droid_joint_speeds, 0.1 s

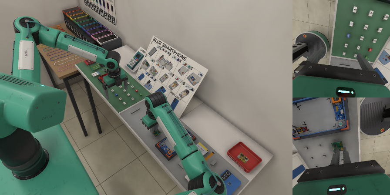R joints 69 5 -74 93 69 -104 172, 514 93 37, 0 1 -100, -100 -1 0, 12. L joints -42 118 30 117 102 -67 -47, 486 388 86, 0 0 -100, 100 2 0, 110. Torso joints 605. Base. Camera 138 -329 839, 43 55 -71, 80 -61 1

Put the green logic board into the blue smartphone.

[0.08, 0.21, 0.13, -0.04, 0.08, -0.05, -0.26, 0.92, 0.00, 0.00, 0.00, 0.00, 0.00, 0.00, 0.00, 0.00, 0.000, 0.000, 0.000, 0.00]
